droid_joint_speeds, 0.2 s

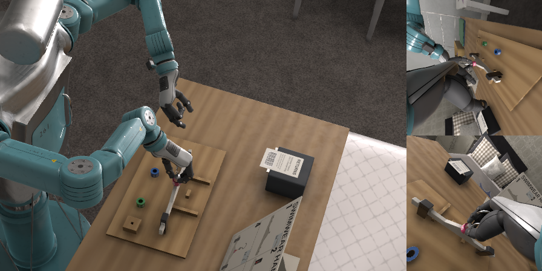R joints 110 14 -104 105 58 -79 97, 524 -1 113, 0 -1 -100, 100 0 0, 10, tips 15 33 124, 24 58 125, 6 58 125. L joints 90 72 -83 134 68 -39 -35, 486 184 153, 67 1 -74, 0 100 2, 32, tips 15 -14 124, 15 -79 126, 6 -44 74. Torso joints 233. Base. Camera 848 -1118 1584, -15 65 -74, 95 29 6

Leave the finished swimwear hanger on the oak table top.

[0.12, -0.02, 0.04, -0.14, 0.16, 0.04, -0.14, 1.00, 0.000, 0.000, -0.005, 0.000, 0.000, 0.000, 0.000, 0.000, 0.000, 0.00, 0.00, 0.00, 0.00, 0.01, 0.00, 0.00, 0.67, 0.000, 0.000, 0.000, 0.000, 0.000, 0.000, 0.000, 0.000, 0.000, -0.001, 0.000, 0.000, 0.00]
